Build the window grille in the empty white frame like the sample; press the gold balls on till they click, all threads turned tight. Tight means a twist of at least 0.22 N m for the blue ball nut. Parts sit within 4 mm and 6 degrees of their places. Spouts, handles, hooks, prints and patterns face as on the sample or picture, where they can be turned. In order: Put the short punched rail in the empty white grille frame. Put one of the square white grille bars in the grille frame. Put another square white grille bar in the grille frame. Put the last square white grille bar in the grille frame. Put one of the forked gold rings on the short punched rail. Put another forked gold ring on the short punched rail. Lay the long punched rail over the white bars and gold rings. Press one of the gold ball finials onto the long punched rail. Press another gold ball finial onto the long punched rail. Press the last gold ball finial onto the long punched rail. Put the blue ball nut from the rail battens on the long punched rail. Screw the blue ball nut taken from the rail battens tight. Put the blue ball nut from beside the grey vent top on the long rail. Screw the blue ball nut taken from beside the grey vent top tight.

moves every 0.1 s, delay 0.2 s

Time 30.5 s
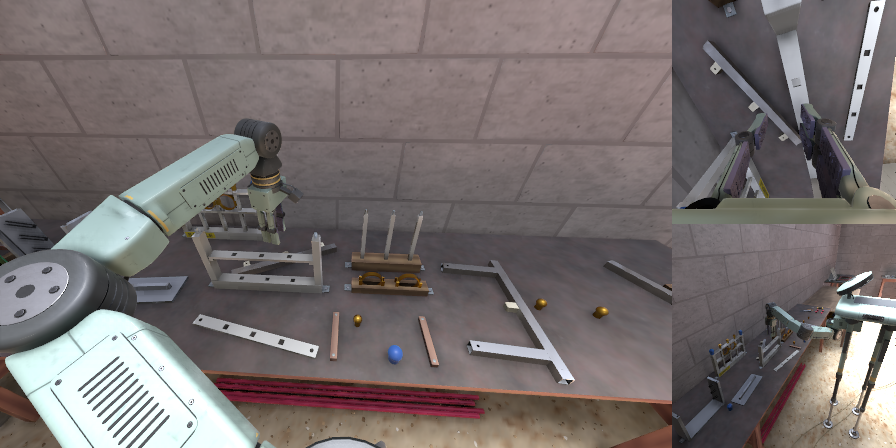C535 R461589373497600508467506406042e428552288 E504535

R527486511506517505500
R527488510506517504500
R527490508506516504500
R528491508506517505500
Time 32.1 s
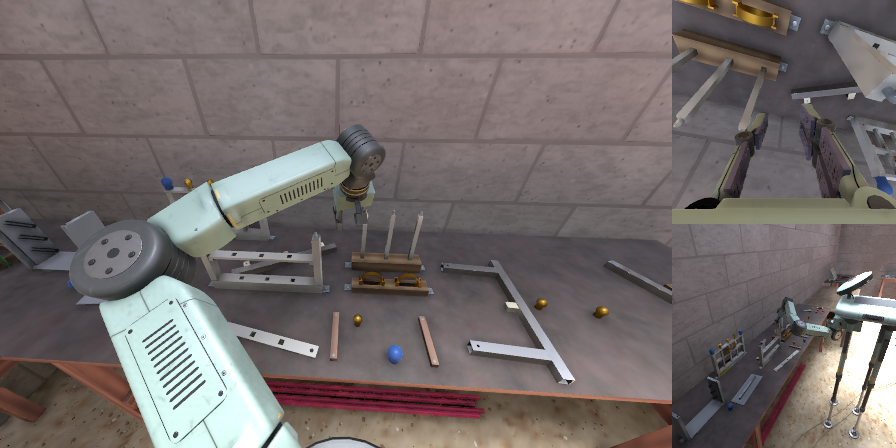C535 R508584380496588547402506481042e438552302 E504535

R520513500504511503500
R512513505502506501500
R505508505
R500502502500501500500
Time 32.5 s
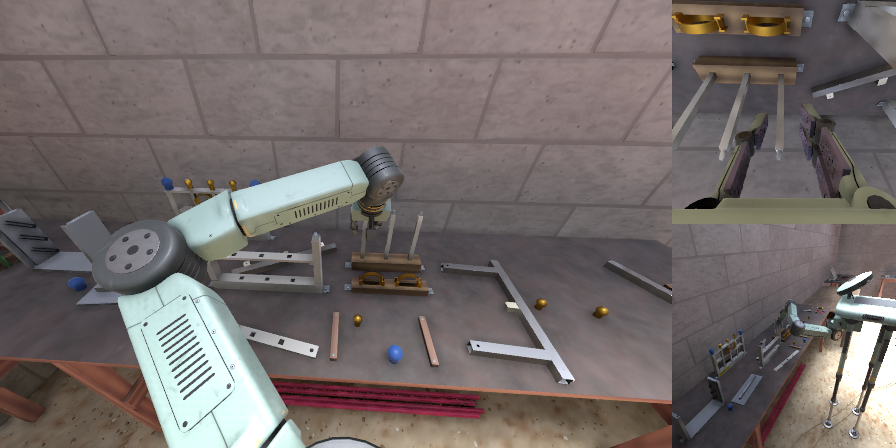C535 R520590379501585553400500503042e440554306 E504535

hold
hold
hold
R501505507500500500485
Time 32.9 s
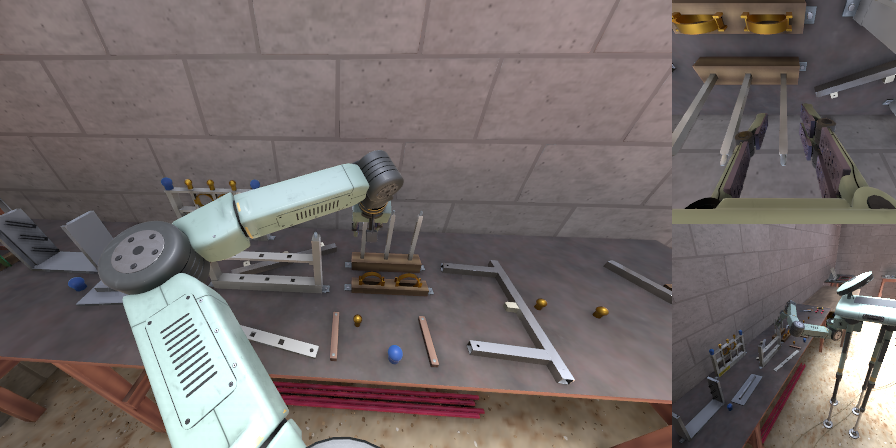C535 R521591380503584553400500505042e440555307 E504535

R501509515
R502512521
R501511523500499500484
R501509520
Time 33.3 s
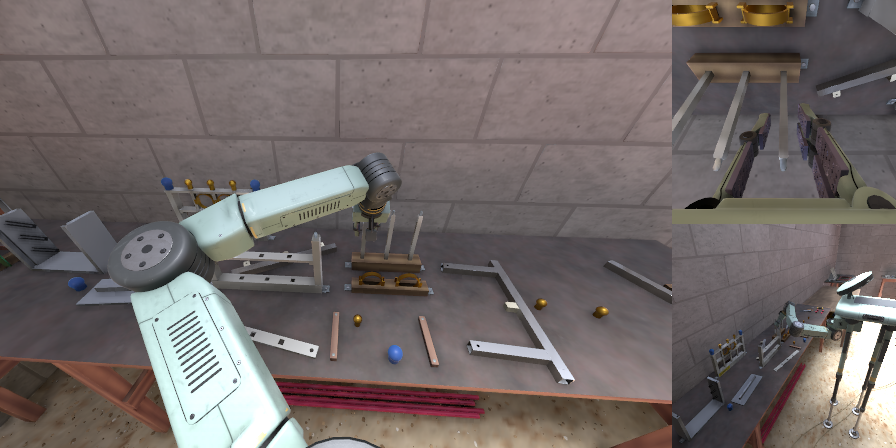C535 R521594384503585553400500505031e441556308 E504535

R501507514
R501504507
R500501502
hold
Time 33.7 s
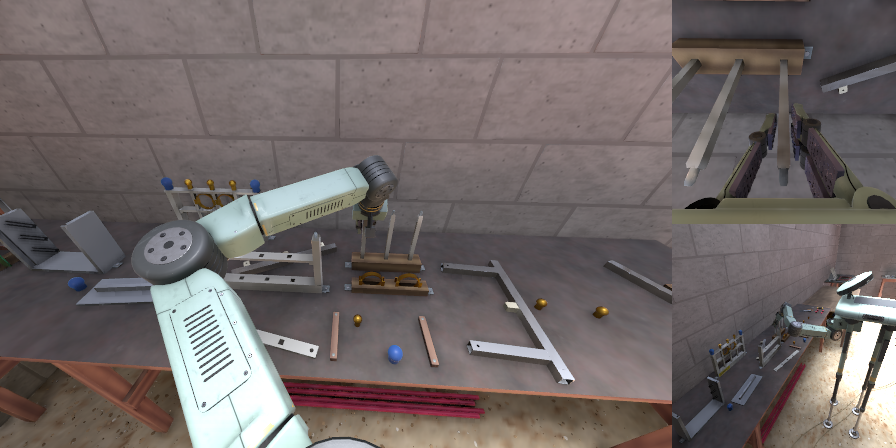C535 R522598392502585553400500504019e444558312 E504535

R500500500500500500482
R500500500
hold
hold
hold
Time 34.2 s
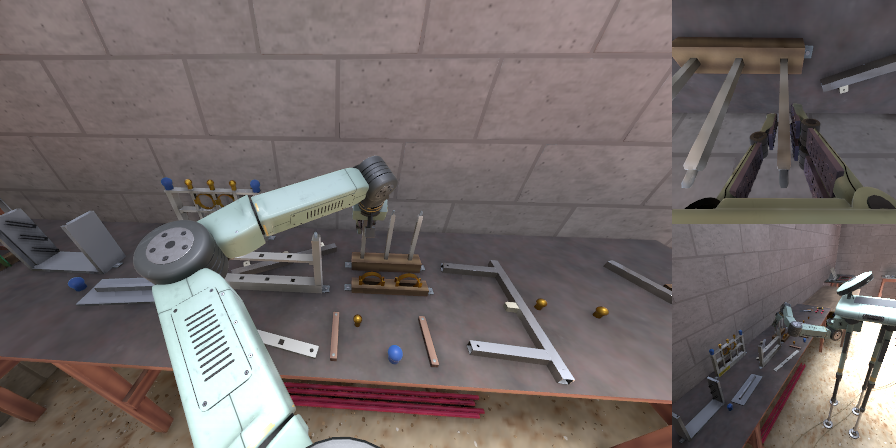C535 R522598392502585553400500505014e444559312 E504535

hold
hold
hold
R500491500
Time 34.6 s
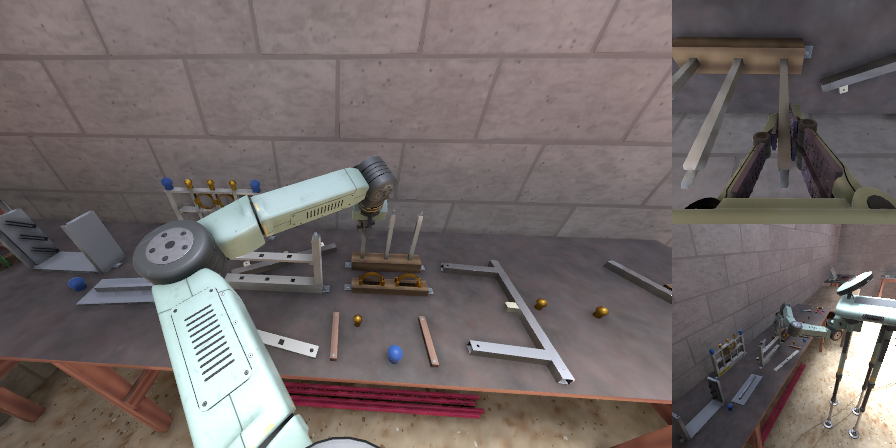C535 R522598392502585553400500505012e444559312 E504535

R500482500
R500474500
R500468500
R500461500
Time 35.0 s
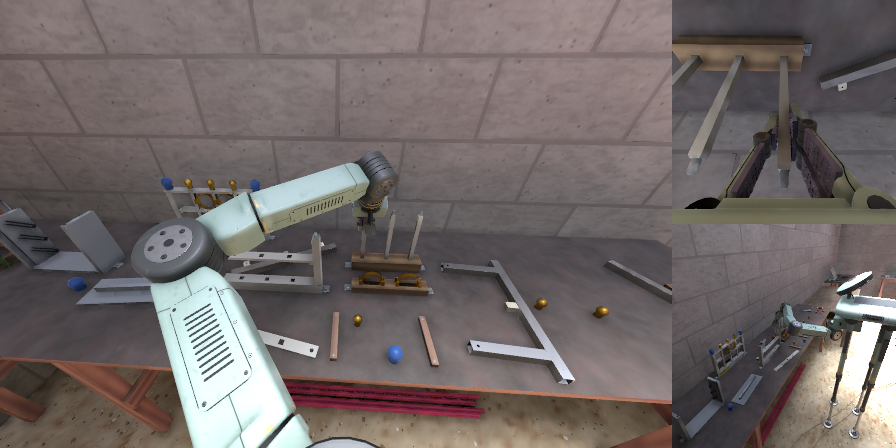C535 R522594392502585553400500505012e445557312 E504535

R500458499
R500465499e506489500
R501478500e505494501
R501489501
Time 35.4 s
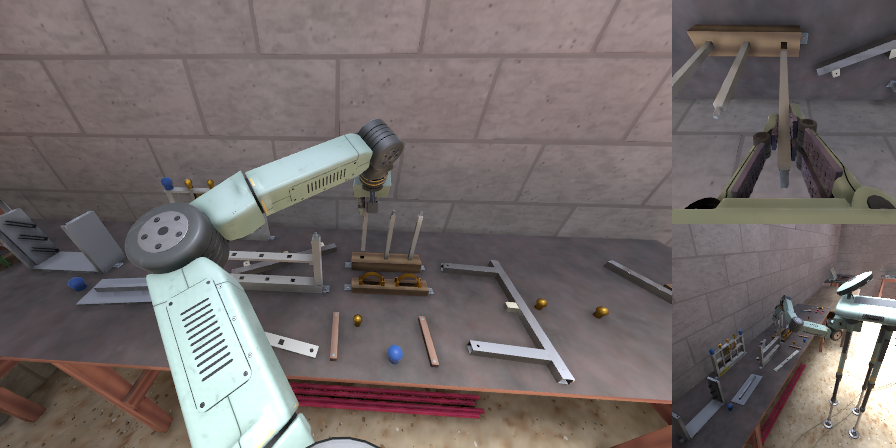C535 R522579392502585553400500505012e448550311 E504535

hold
hold
hold
hold
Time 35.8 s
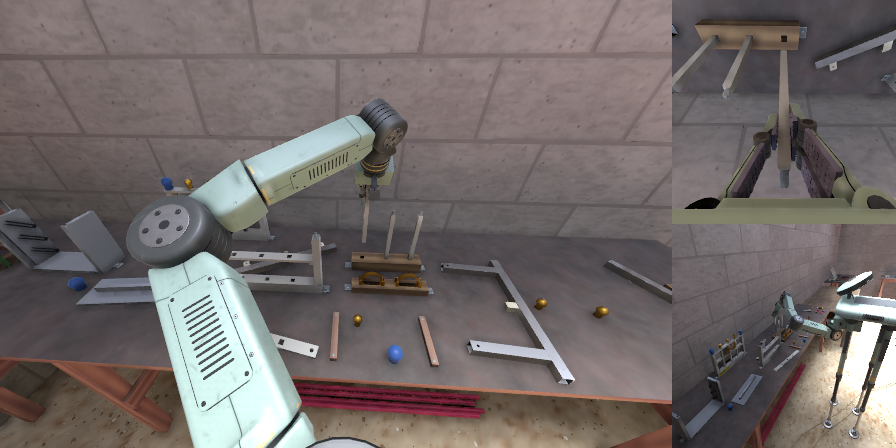C535 R522573392502585553400500505012e449548311 E504535

R491497498
R480495495
R467492492
R458491490
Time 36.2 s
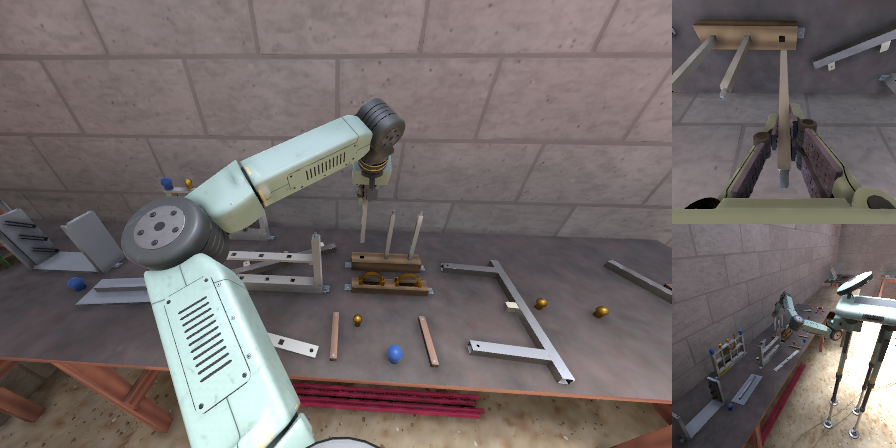C535 R519572391502585553400500505012e448548310 E504535

R451489489
R448489488
R448489488
R448489488
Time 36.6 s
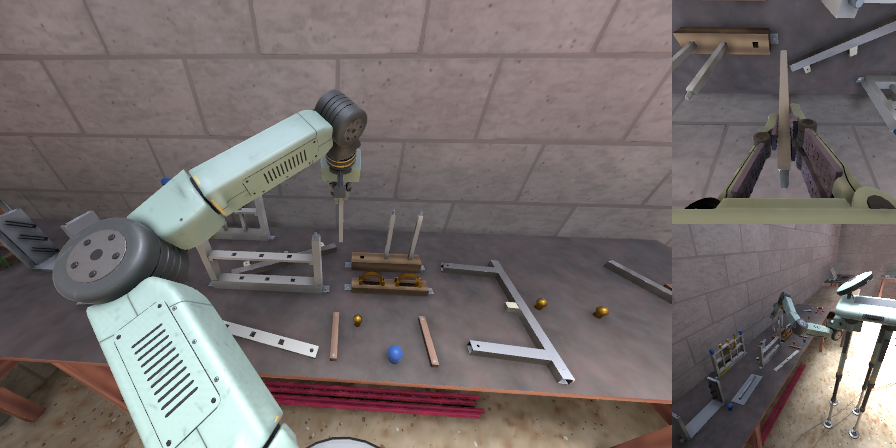C535 R501568387503585553400500505012e437550300 E504535

R448488488
R448488488
R448489487
R447490487
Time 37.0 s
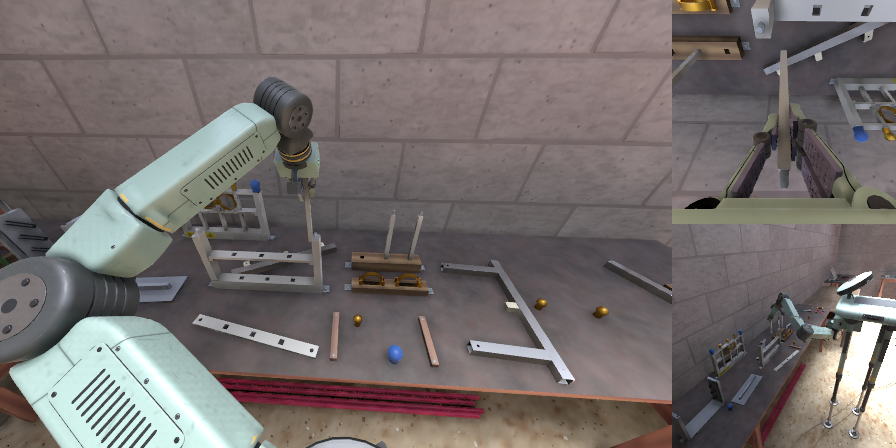C535 R478564382503585553400500505012e427553288 E504535

R449491488
R449492489
R447493488500499501500
R447495488
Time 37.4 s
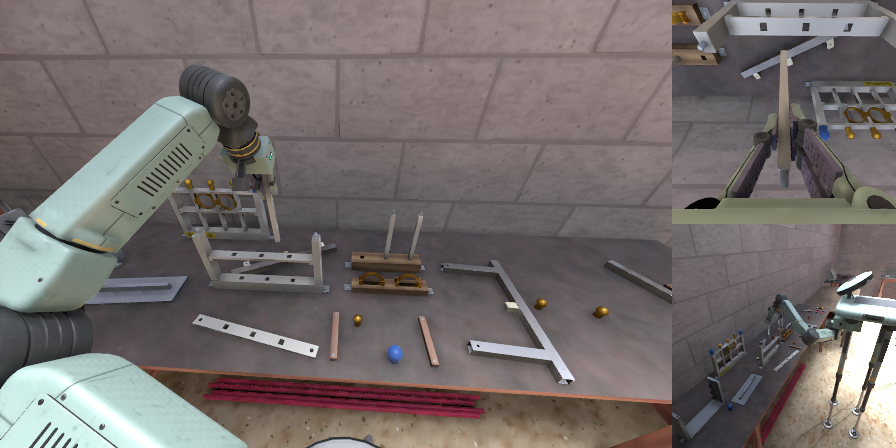C535 R456560376503585553400500505012e421556276 E504535

R451501488
R458506490e493513487
R472511493
R488514497
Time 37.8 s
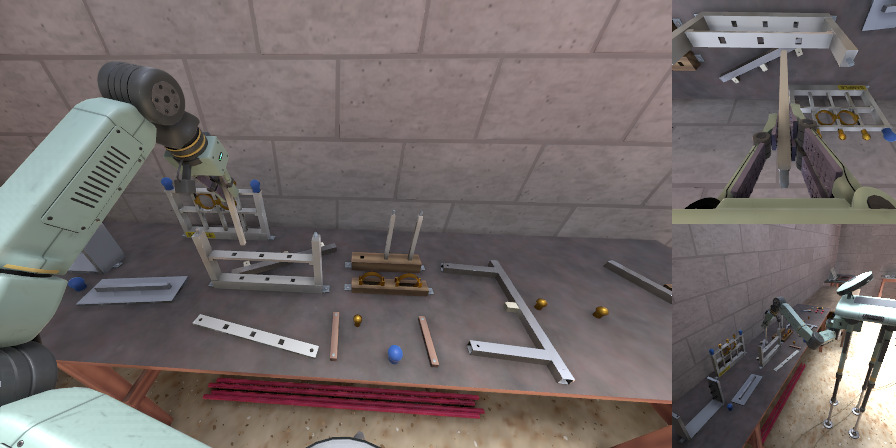C535 R434559371502585553400499504012e417559267 E504535

R497510500
hold
hold
hold
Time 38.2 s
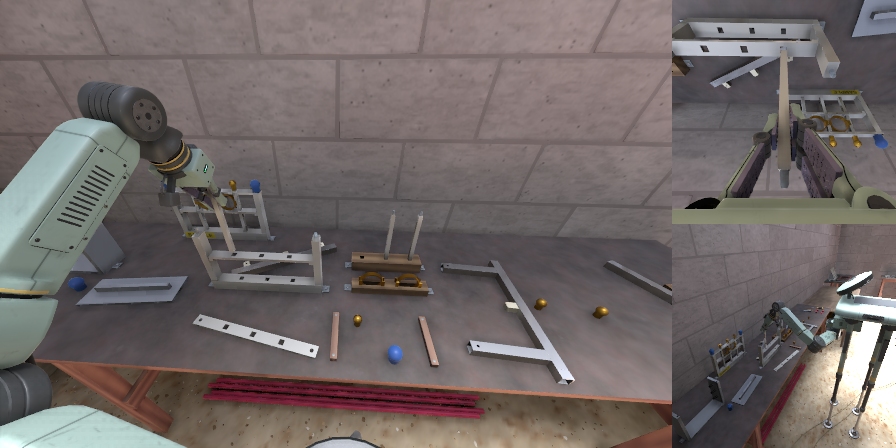C535 R428564370502585553400499504012e415565264 E504535

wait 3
R500503500
R500507500
R500508500
R500507500
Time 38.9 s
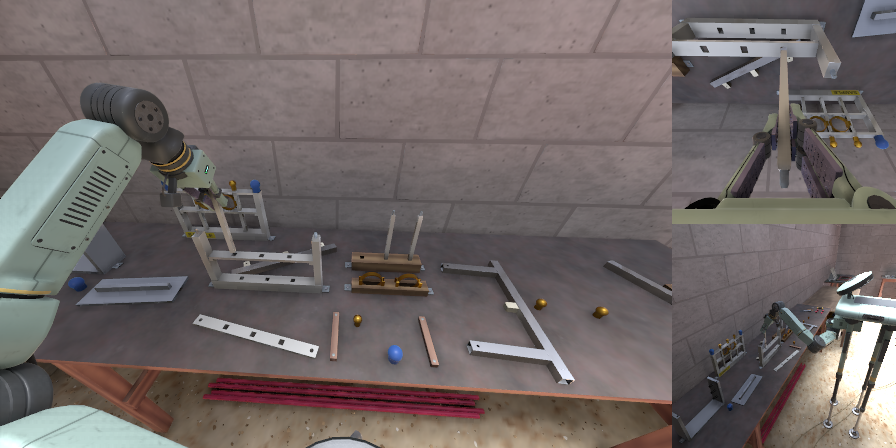C535 R428564370501585553400499504012e415565264 E504535

R501507499
R500506499
R500503500
hold
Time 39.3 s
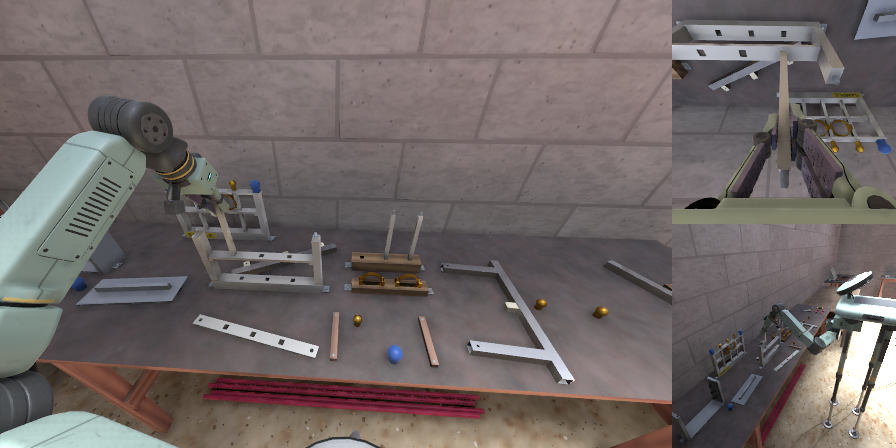C535 R428568370501585553400499504011e415567263 E504535

hold
hold
R500506499
R500515499
R499524499
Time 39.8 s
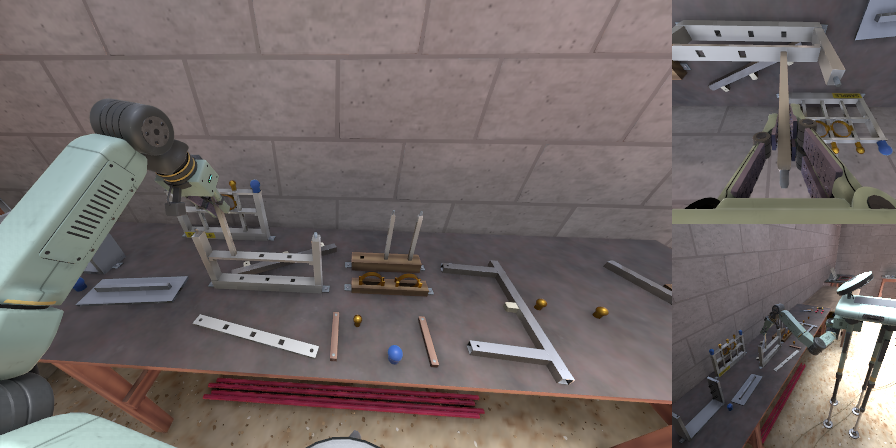C535 R428569370501585553400499504011e414568263 E504535

R499530499499500500500
R500530500
R500529500
R500522499
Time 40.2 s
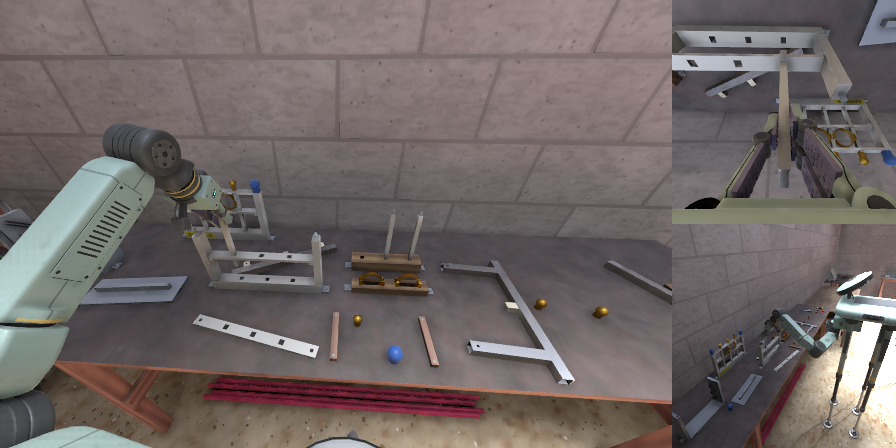C535 R428579370501585553400499504012e413574261 E504535

R500516499
R500511500
R500508500
R500506499
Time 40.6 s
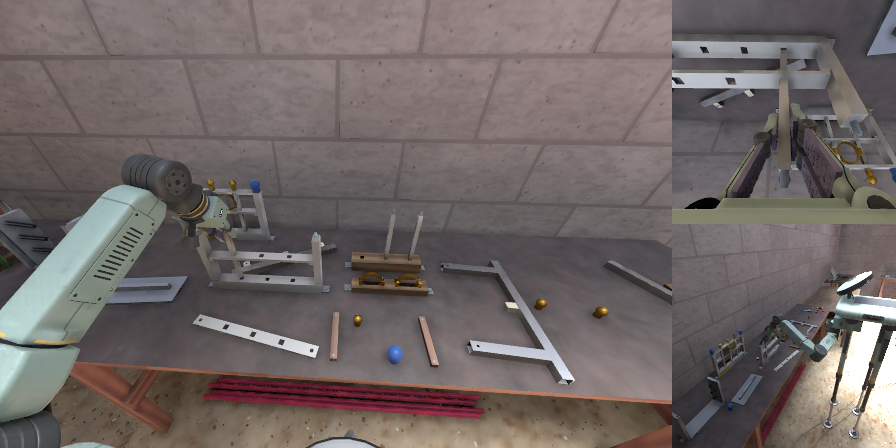C535 R428589369501585553400499504011e413580259 E504535

R500505499
R500503500
hold
hold
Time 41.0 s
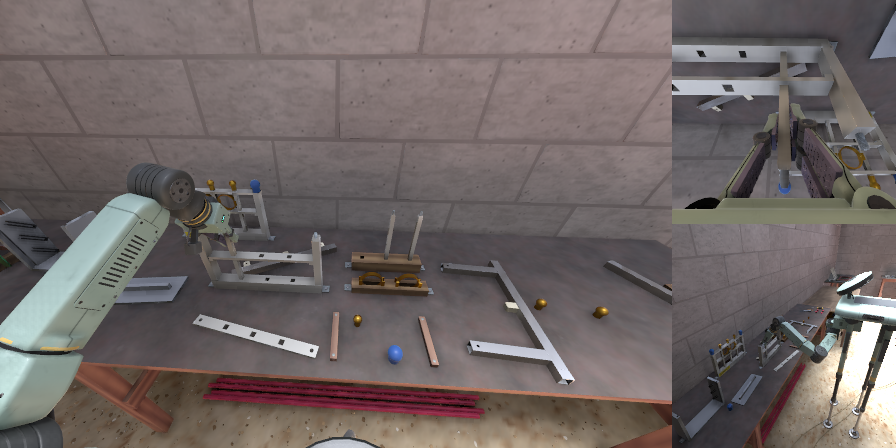C535 R428593369501585553400499504011e412582258 E504535

hold
R500504499
R500509499
R500512500
R500511500500500500519
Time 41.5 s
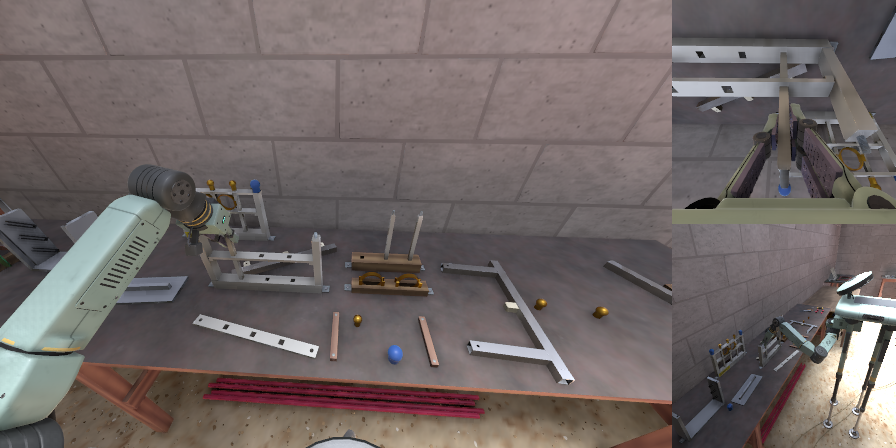C535 R428594369501585553400499504011e412582258 E504535

R500506500
hold
hold
hold
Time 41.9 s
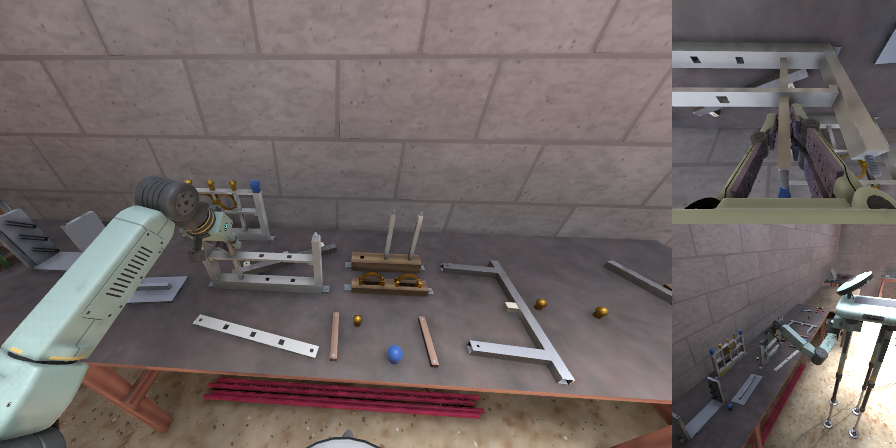C535 R428598370501585553400499504020e412585257 E504535

hold
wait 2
R500493495500500500512
R500484489
R499474483
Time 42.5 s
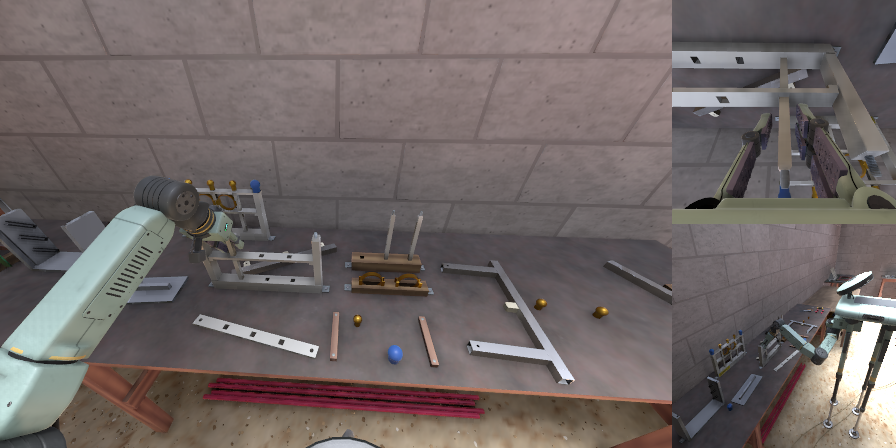C535 R428598370501585553400499504031e412585257 E504535

R499469479
R501465474
R506464472
R523469478
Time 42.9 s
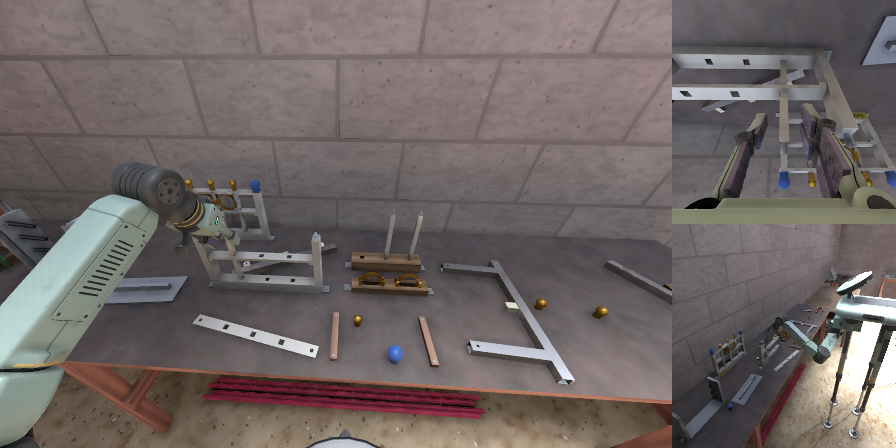C535 R428588363501585553400499504043e412580253 E504535

R541479488e501488505
R552488496e502487513
R554495501500501499500
R554498504
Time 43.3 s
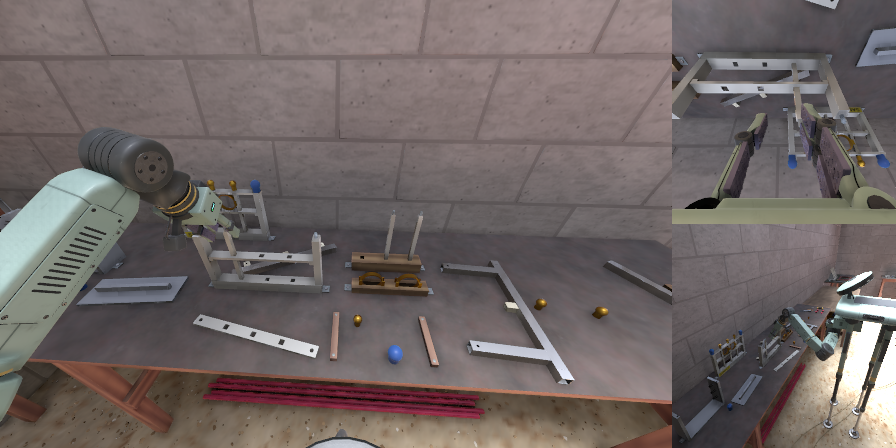C535 R435576354501585553400499504043e412573250 E504535

R556500506
R555501506
R555500506
R554500506
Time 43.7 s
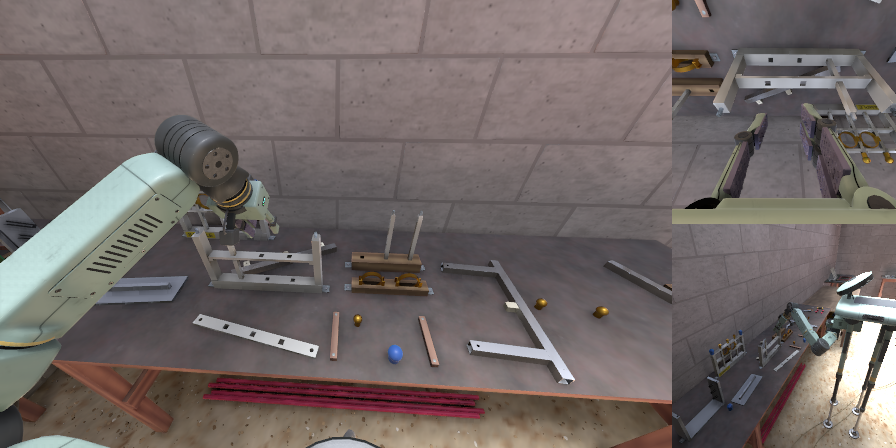C535 R461573355502585553400499504043e414566259 E504535

R554501506
R553503507
R554504509
R553506511
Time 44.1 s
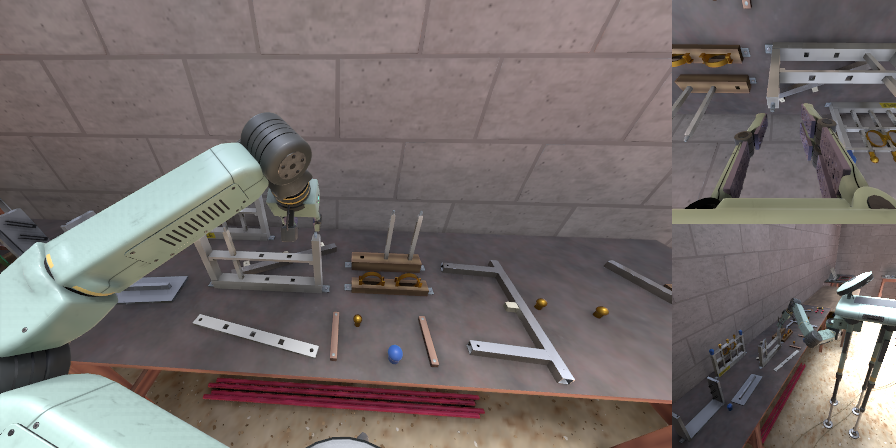C535 R482573357502585553400499504043e419557272 E504535

R553509513
R551512515e528497544
R550515517e531508549
R548518519e532507543
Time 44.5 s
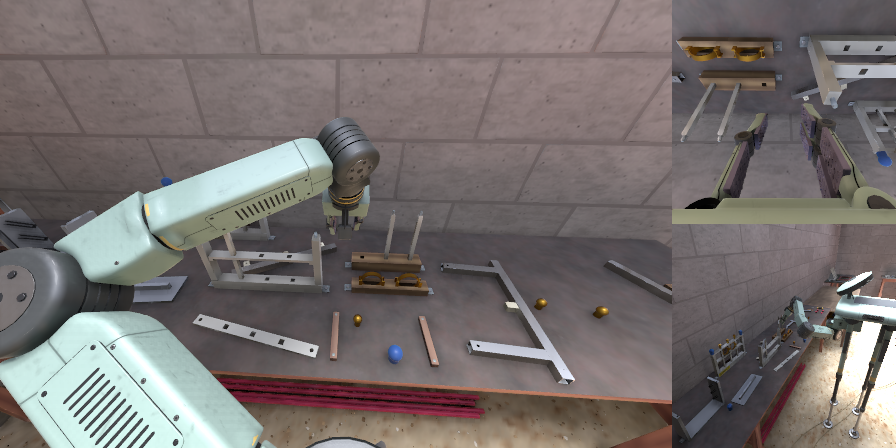C535 R508576362502585553400499504043e430548289 E504535

R546520520
R542520520
R537519520501501499500
R525516517
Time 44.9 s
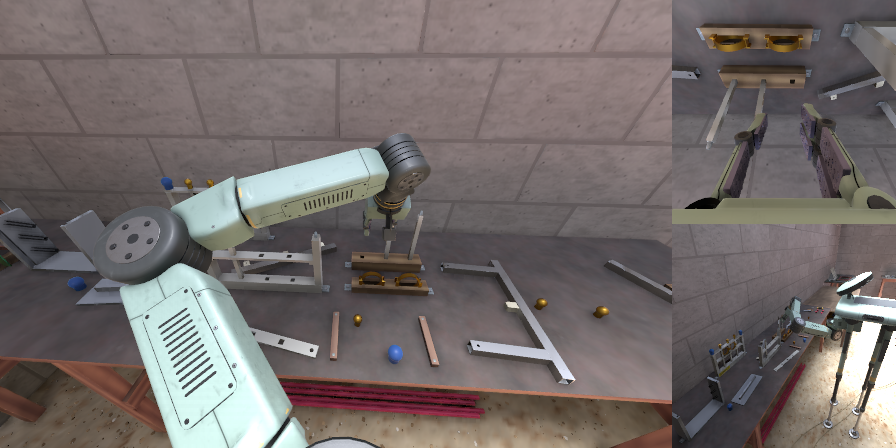C535 R529584371502585553400499504043e445549308 E504535

R512513513
R503507507
R500502503
hold
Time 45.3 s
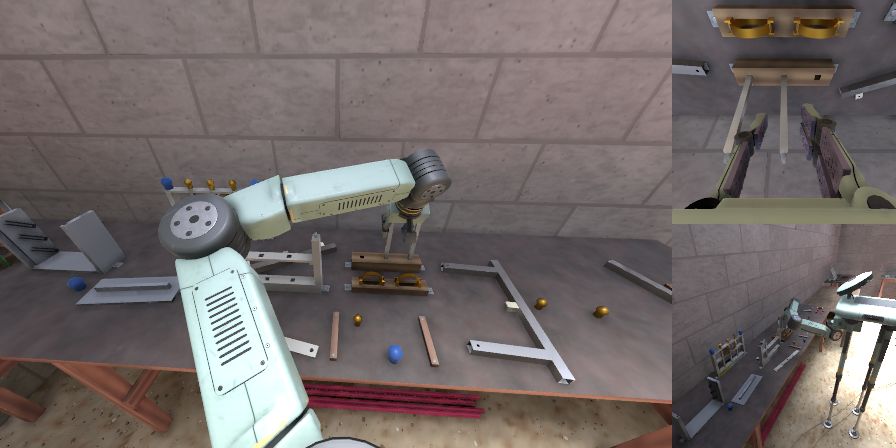C535 R541591378502585553400500505043e454550316 E504535

hold
hold
R500504508500500500484
R500508516
